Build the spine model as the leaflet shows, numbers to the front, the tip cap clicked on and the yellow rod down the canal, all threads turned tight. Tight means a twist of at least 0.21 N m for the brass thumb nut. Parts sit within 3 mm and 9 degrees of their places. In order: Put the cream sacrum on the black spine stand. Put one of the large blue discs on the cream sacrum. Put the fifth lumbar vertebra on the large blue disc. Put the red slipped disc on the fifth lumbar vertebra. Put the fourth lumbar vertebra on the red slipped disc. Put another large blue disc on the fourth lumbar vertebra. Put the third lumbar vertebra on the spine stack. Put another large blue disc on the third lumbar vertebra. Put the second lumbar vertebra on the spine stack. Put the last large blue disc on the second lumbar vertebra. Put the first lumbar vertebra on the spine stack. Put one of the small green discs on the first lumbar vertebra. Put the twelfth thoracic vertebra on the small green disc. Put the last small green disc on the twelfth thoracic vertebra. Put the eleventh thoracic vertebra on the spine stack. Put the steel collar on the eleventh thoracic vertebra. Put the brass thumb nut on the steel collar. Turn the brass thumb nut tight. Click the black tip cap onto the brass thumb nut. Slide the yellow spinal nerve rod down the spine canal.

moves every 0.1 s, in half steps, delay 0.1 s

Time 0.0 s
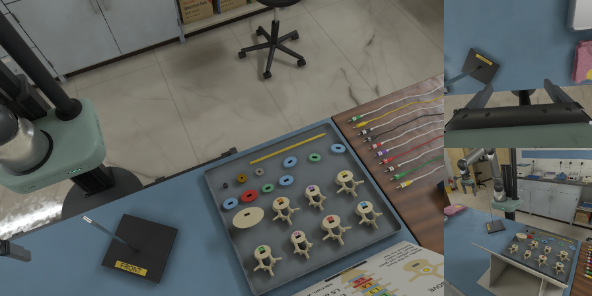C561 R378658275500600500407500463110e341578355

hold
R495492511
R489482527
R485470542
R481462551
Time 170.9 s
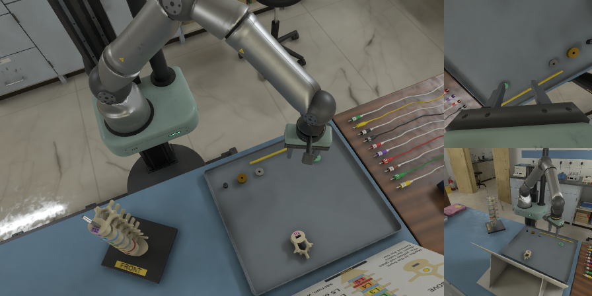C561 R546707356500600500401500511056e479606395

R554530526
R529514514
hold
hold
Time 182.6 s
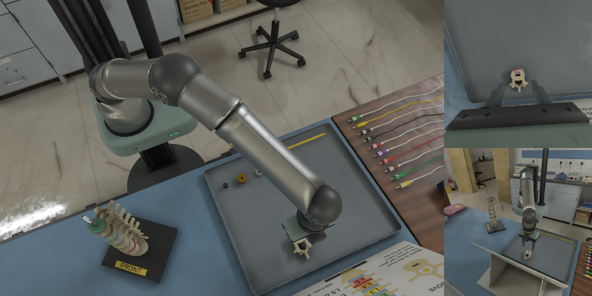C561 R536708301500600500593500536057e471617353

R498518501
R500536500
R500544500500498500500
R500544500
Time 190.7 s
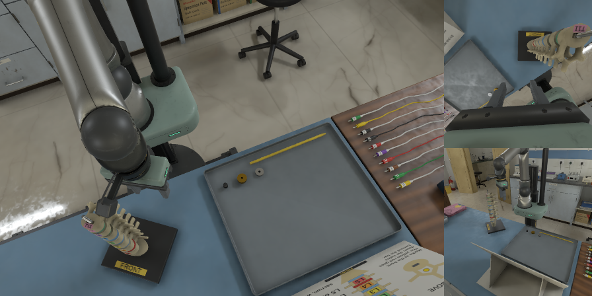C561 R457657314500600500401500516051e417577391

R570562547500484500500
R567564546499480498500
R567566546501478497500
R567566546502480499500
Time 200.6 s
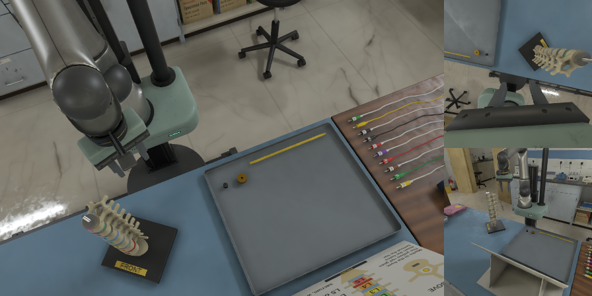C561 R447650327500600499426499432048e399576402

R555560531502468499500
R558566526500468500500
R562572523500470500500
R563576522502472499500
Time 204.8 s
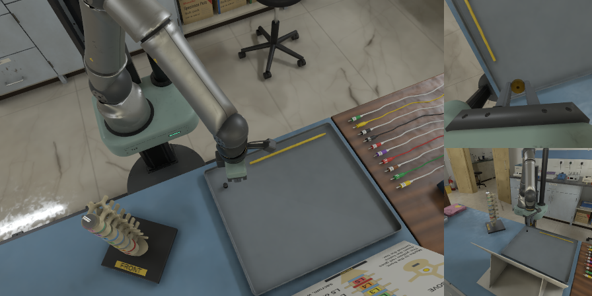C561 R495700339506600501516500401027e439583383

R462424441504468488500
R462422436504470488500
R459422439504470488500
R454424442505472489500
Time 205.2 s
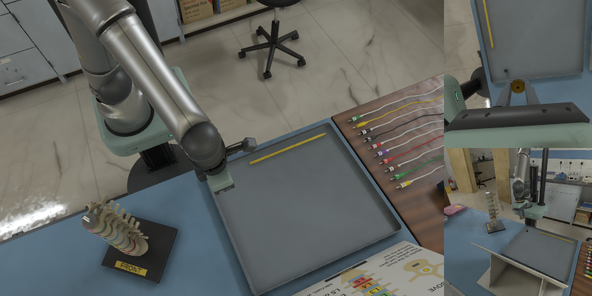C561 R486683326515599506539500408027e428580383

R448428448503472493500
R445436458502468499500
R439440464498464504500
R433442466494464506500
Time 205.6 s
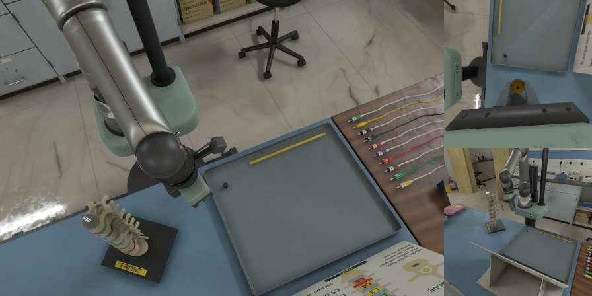C561 R473668316514598511561500420027e423579383

R427440467494464506500
R423438465494464506500
R420436464494464506500
R420436464493464504500
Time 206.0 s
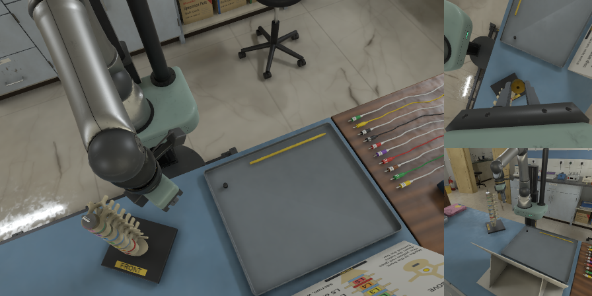C561 R456654308507599509580500440027e419578385

R420436464492464506500
R420434464492464506500
R422434463492464503500
R422436463492464503500
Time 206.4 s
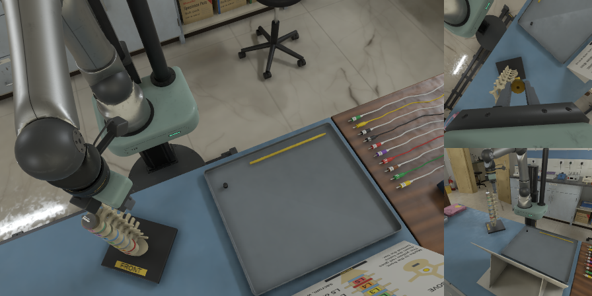C561 R438639300502600504594499465027e415577385

R433446468492468503500
R447464475494476502500
R467480484497484502500
hold
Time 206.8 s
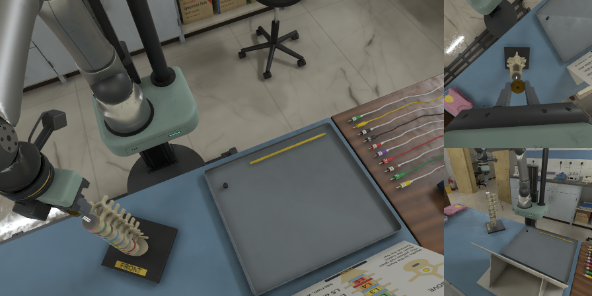C561 R426630295500600500599500484027e414578384

hold
hold
R500500500
R500510500
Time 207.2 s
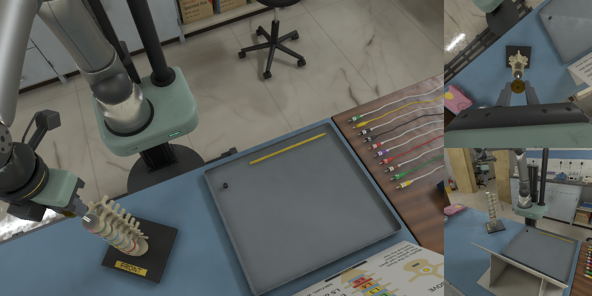C561 R426630295500600500599500484027e414578384

R500530500
R500538500
R500532500
R502522499
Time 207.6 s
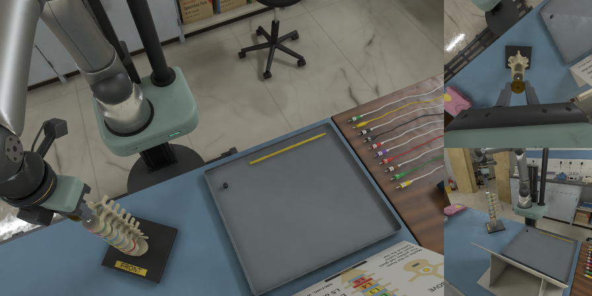C561 R426637295500600500599500484027e414578384

R502514499
R500508500
R500504500
hold
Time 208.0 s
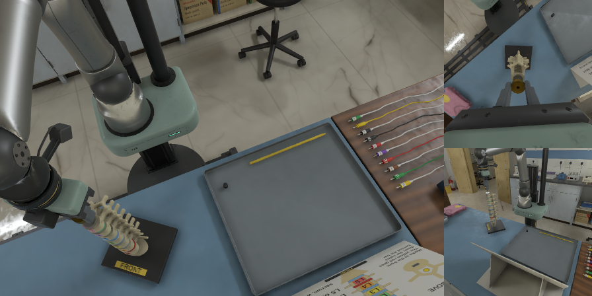C561 R426639294500600500599500484027e414578384

hold
R500510500
R500520500
R500522500
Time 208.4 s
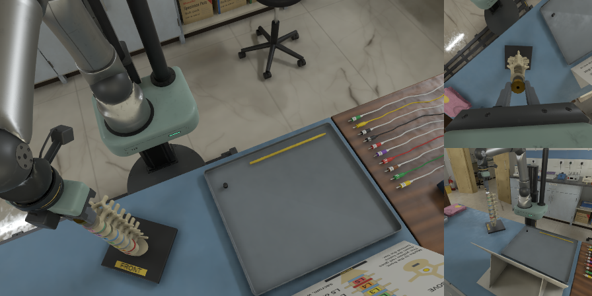C561 R426641295500600500599500484027e414578384

R500520500499508498500
R500512500500550500500
R502502499500592500500
R502502499500610500500
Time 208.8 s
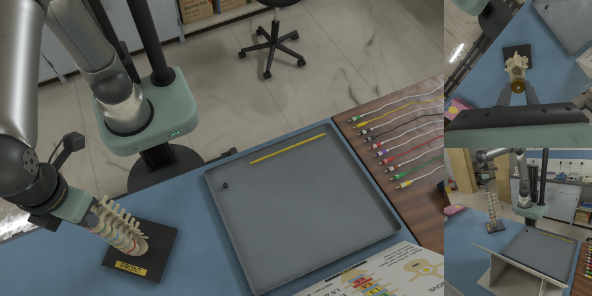C561 R426644295500600500586500450027e414578384

R502502499500616500500
R502502499500616500500
R502502499500616500500
R502502499500616500500e510500500
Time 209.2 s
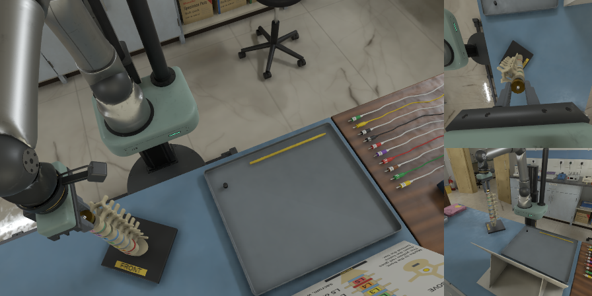C561 R426644295500600500515500401027e415578384

R501502497500616500500
R502502499501616502500
R501502497501616502500
R502502499500616500500
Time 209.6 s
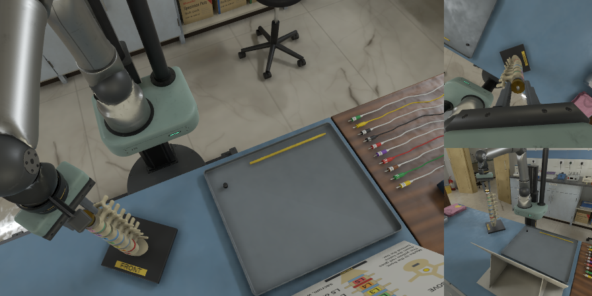C561 R426644295500600500433500426027e416578384

R502502499500616500500
R502502499500616500500
R501502497500616500500
R502502499500616500500
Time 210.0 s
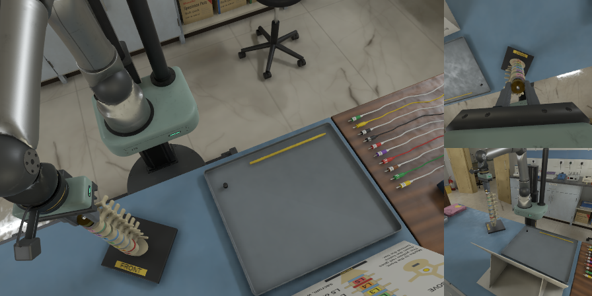C561 R426644295500600500400500506027e417578384

R502502499500616500500
R502502499500616500500
R500502500500614500500
R502502499500614500500
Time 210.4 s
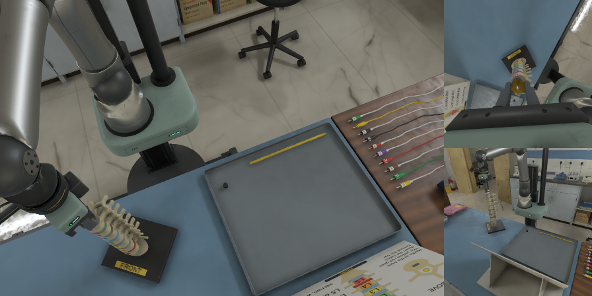C561 R426644295500600500441500581027e417578384

R502502499501616502500
R502502499501616502500
R502502499500616500500
R502502499500614500500
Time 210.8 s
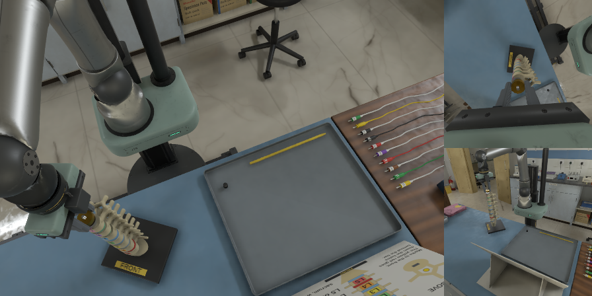C561 R426644295500600500527500596027e417578384

R502502499500614500500
R502502499500616500500
R502502499500608500500e512502499
R502502499500566500500
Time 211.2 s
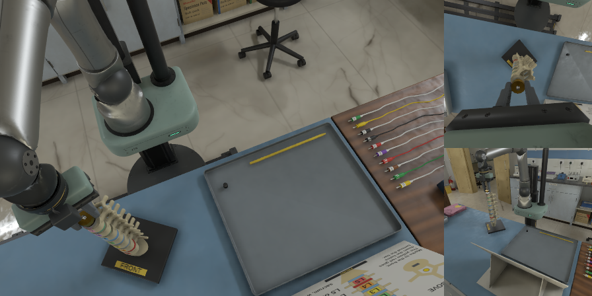C561 R426644295500600500591500542027e419578384

hold
hold
R502502499500500500500
hold
hold
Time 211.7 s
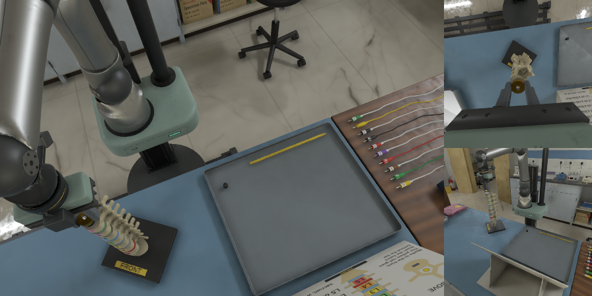C561 R426644295500600500595500533027e419578384

R500500500500500500500
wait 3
R500502500500448500510
R500502500500398500500
R499502498500386500500
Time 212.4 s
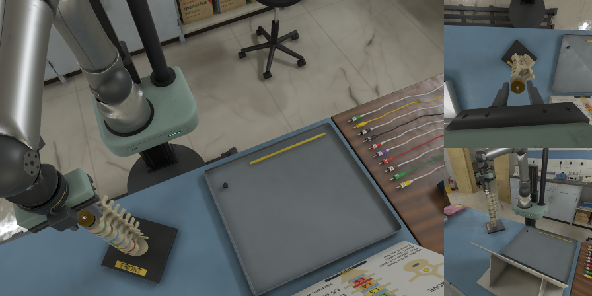C561 R426644295500600500575500566037e419578384

R499500498500386500500
R500500500500384500500
R500500500500382500500
R500500500500384500500
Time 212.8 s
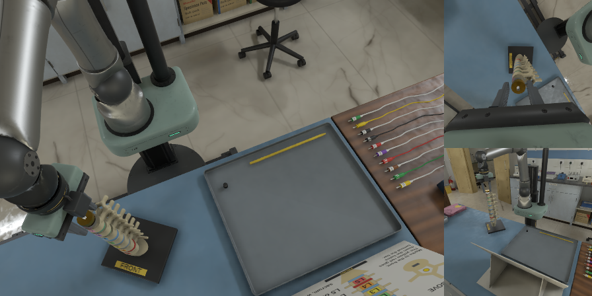C561 R426644294500600500495500600037e418578384

R500500500500386500500
R500500500500384500500
R500500500502384499500
R500500500502384499500
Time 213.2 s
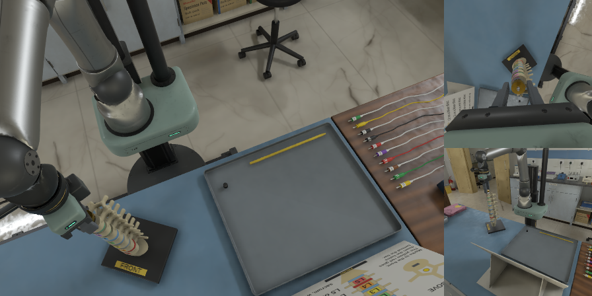C561 R426644294500600500420500559037e417578384

R500500500500384500500
R500500500500384500500
R500500500500384500500
R500500500500384500500
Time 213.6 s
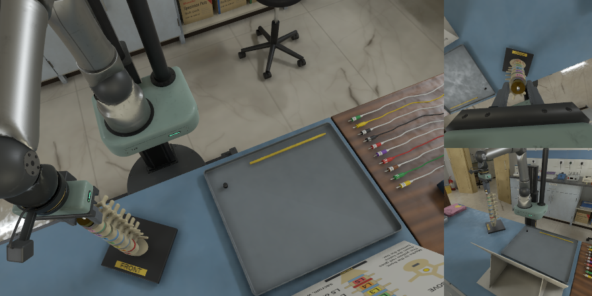C561 R426644294500600500403500474037e416578384

R500500500500384500500
R500500500500384500500
R500500500500384500500
R500500500500384500500
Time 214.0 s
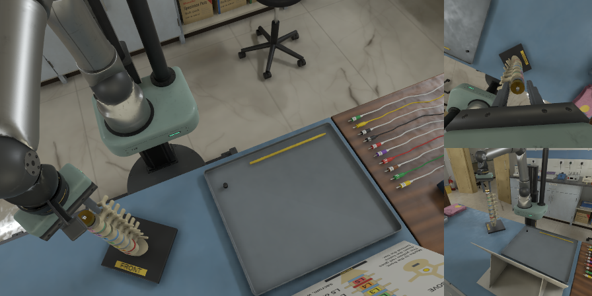C561 R426644294500600500460500408037e416578384

R500500500500384500500
R500500500500384500500
R500500500499384498500
R500500500501384497500
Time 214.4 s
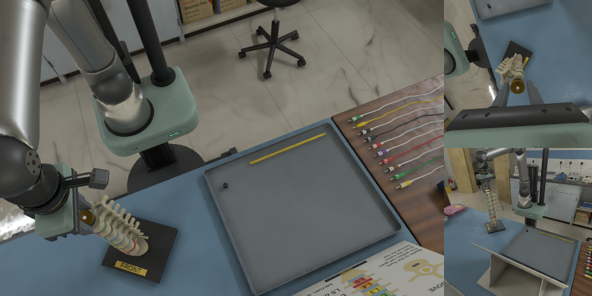C561 R426644294500600500547500412037e415578384

R500500500500392500500
R500500500500434500500
R500500500500478500500
R500500500
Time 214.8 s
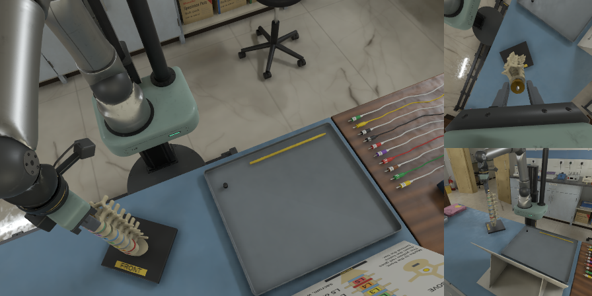C561 R426644294500600500585500447037e415578384

hold
hold
hold
R500500500500550500463
R500500500500600500500
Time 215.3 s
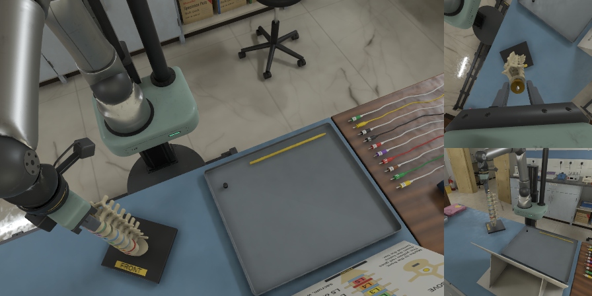C561 R426644294500600500581500442033e415578384

R502500499500614500500
R502500499500616500500
R502500499500616500500
R502500499500616500500
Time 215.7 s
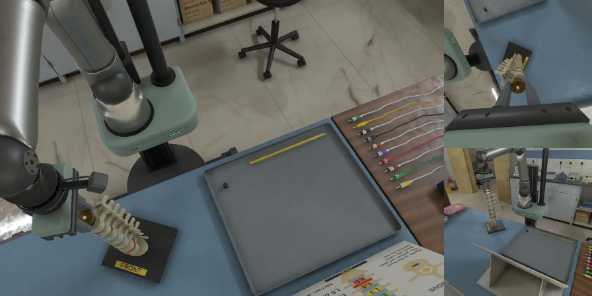C561 R426644295500600500496500400029e415578384

R502500499500616500500e510500500
R502500499501616502500
R502500499501616502500
R502500499500616500500
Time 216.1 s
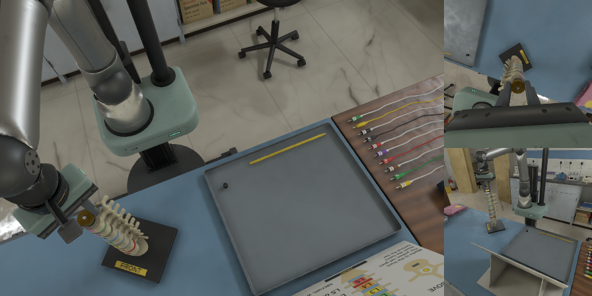C561 R426644295500600500427500432029e416578384

R502500499498616501500
R501500497498616501500
R501500497500616500500
R501500497500616500500
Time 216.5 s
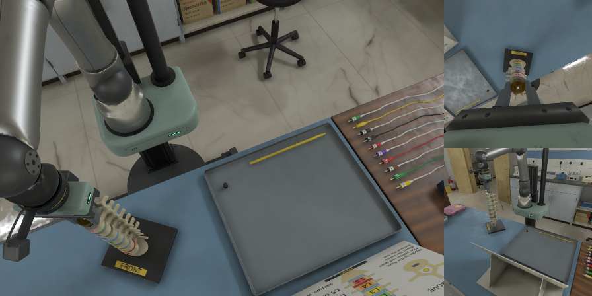C561 R426644295500600500403500526029e417578384

R501500497498618501500
R501500497498616501500
R501500497500616500500
R501500497500616500500
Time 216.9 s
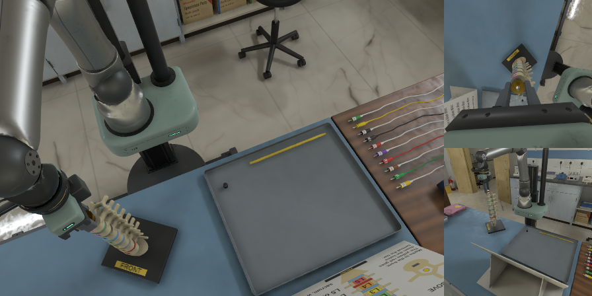C561 R426644295500600500460500592029e417578384

R501500497500616500500
R499502498501616502500
R499502498501616502500
R499500498500616500500
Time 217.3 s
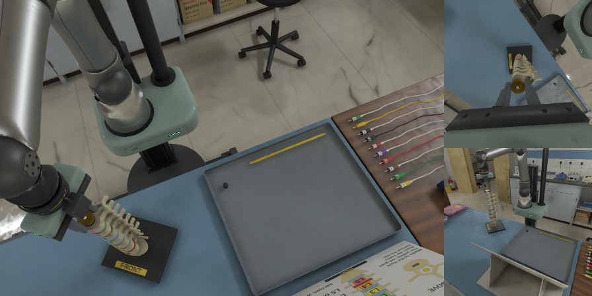C561 R426644295500600500546500589029e418578384

R499502498498618501500
R500502500500608500500
R500500500500566500500
R500500500500522500500
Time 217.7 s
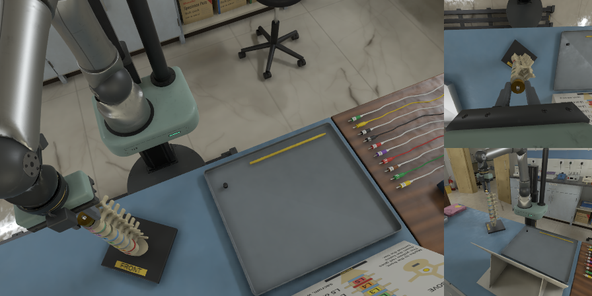C561 R426644294500600500594500535029e418578384

R500500500500504500500
hold
R500500500500492500510
R500500500500450500508
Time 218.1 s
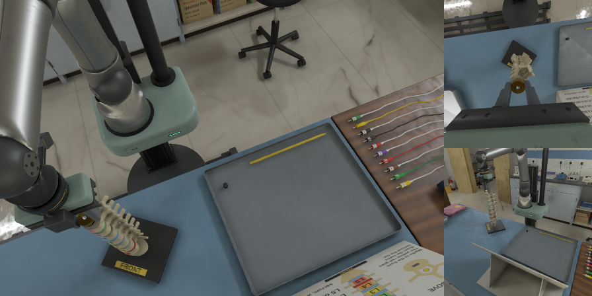C561 R426644294500600500594500535035e418578384

R500500500500406500500
R500500500500388500500
R500500500500384500500
R500500500500384500500
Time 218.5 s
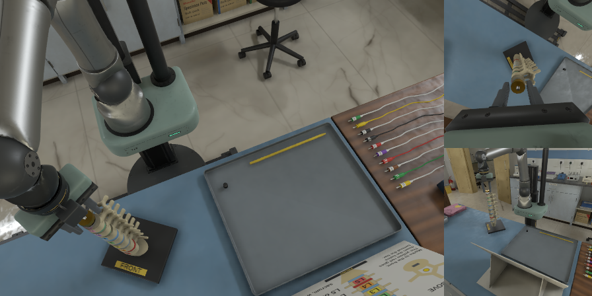C561 R426645294500600500540500592037e418578384

R500500500500384500500
R500500500500384500500
R500500500502384499500
R500502500502384499500
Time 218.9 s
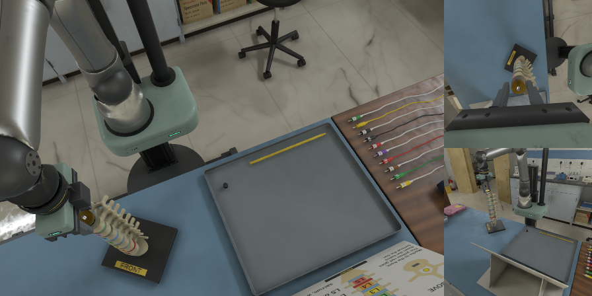C561 R426644294500600500463500593037e417578384

R499502498500384500500
R500500500500384500500
R500500500500384500500
R500500500500384500500
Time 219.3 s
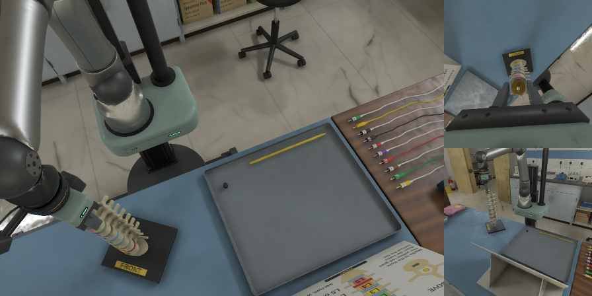C561 R426645294500600500402500519037e416578384

R500500500500384500500
R500500500502384499500
R500500500502384499500
R500500500500384500500e504500502
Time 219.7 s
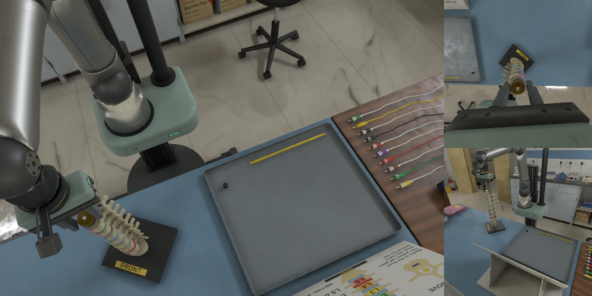C561 R426645294500600500424500435037e416578384

R500500500500384500500
R501500502500384500500
R499500498499386498500
R500500500499384498500
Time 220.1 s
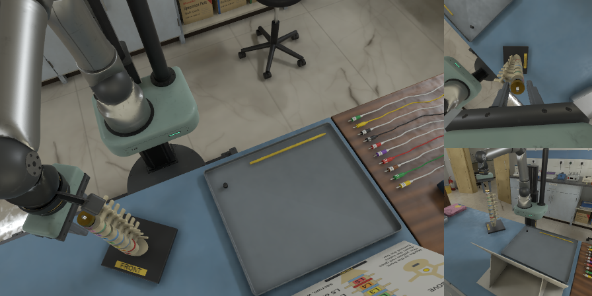C561 R426645294500600500503500400037e416578384

R500500500500384500500
R500500500500384500500
R500500500500392500500
R500500500500434500500
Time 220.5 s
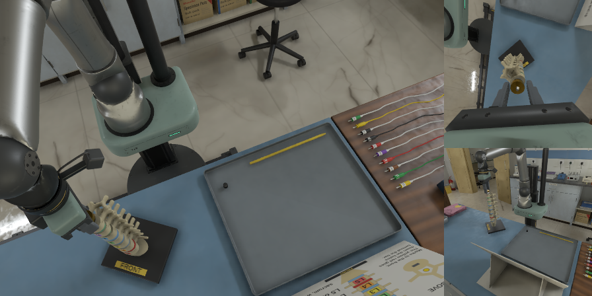C561 R426645294500600500579500438037e415578384

R500498500500478500500
hold
hold
R500502500500550500463
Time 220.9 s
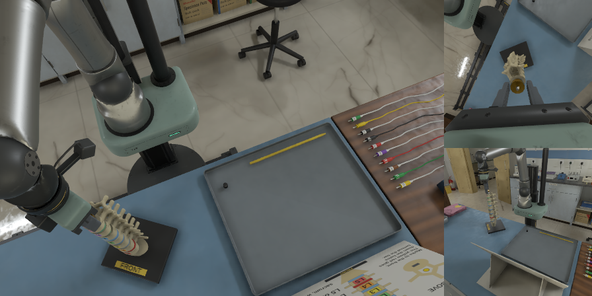C561 R426644294500600500584500446037e415578384

R500502500500600500500
R500500500500616500500
R502500499500616500500
R502500499500616500500
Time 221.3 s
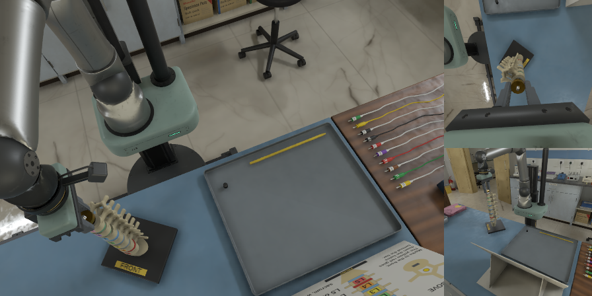C561 R426645295500600500518500402029e415578384

R502500499500616500500
R502500499500616500500
R502500499501616502500
R502500499501616502500
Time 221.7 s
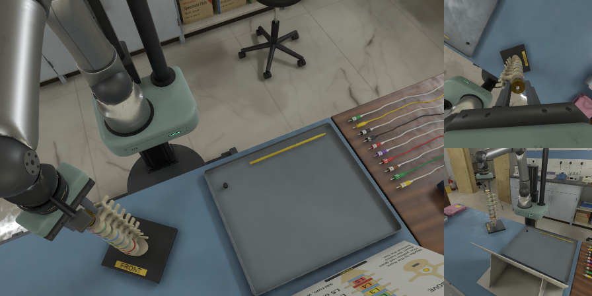C561 R426645295500600500435500424029e416578384

R503500498500616500500
R503500498498616501500
R501500497498618501500
R502500499500616500500
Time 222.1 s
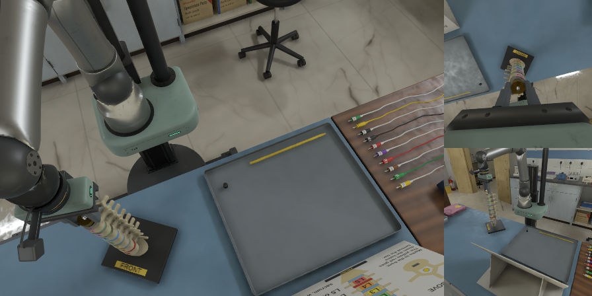C561 R426645295499600500400499504028e416578384

R500500500500616500500e510500500
R503500501500616500500
R503500501500616500500
R502500499500616500500
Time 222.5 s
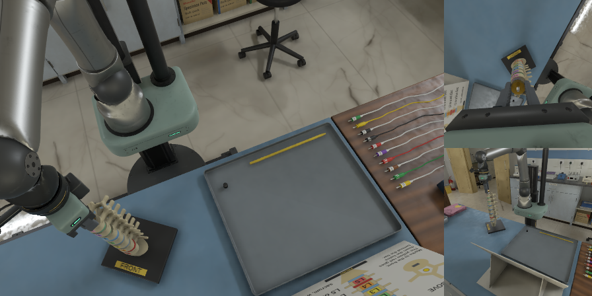C561 R426645295500600500441500581027e417578384

R502500499500616500500
R502500499500616500500
R502500499501616502500
R502500499501616502500
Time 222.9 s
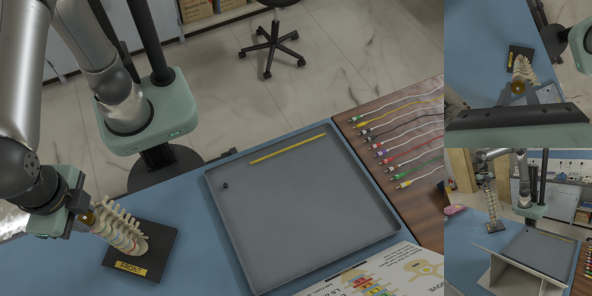C561 R426645295500600500526500597027e418578384

R503500498500616500500
R503500498498616501500
R503500498498608501500
R501500497500566500500
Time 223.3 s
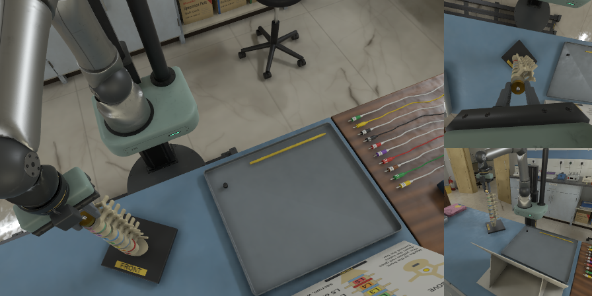C561 R426645295500600500591500542027e418578384

R501500497500522500500
hold
hold
R500500500500500500500
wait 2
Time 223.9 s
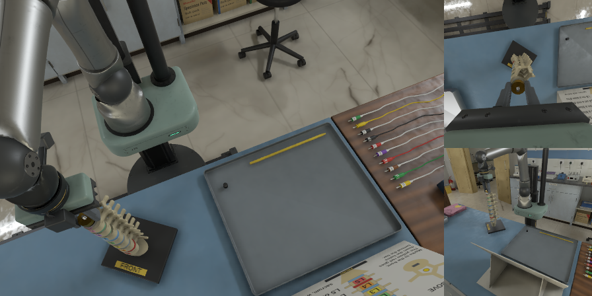C561 R426645295500600500595500532027e418578384

hold
R501500497500448500510
R501500497500398500500
R502500499500386500500
R500500500500384500500
